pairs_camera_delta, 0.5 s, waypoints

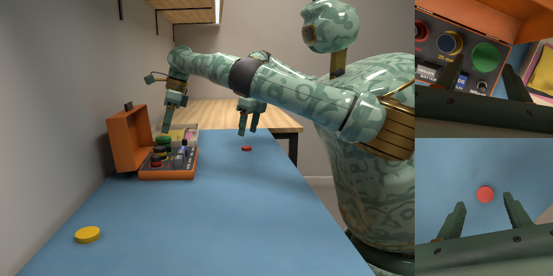R 137 -26 1062, -13 92 37, 67 -19 72, 60. L -131 -35 977, -26 95 19, -11 -23 97, 62. Base. Camera 1087, -3 -97 -24

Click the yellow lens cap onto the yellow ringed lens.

R: position x=+0 y=+0 z=+0 | L: position x=+20 y=+30 z=-187 rotation rx=+0.0 ry=-5.2 rz=-0.6 | base forward=+0 left=+0 turn_left=+0.0
